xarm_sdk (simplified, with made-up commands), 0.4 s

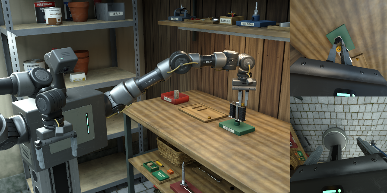R 351 -164 155, 0 0 -100, 0 -100 0, 110. L 469 764 154, 0 0 -100, -81 -59 0, 16. Base. Camera 1298 -552 679, -73 61 -30, 65 76 -4
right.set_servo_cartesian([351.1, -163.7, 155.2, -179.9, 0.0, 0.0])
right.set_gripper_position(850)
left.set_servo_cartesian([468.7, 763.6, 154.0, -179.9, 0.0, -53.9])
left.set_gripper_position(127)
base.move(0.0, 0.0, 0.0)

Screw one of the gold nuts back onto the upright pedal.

right.set_servo_cartesian([351.0, -163.6, 155.3, -179.9, -0.1, 0.0])
left.set_servo_cartesian([468.0, 764.4, 154.6, -179.9, -0.1, -12.4])
left.set_gripper_position(243)
